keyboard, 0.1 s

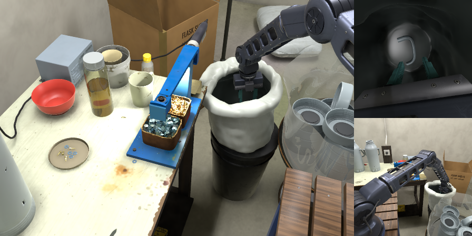R 306 999 1122, 13 99 -4, 99 -13 3, 48. Camera 1572, 1 70 71, 100 -1 0

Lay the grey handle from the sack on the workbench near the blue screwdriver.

> d2 f18 w3
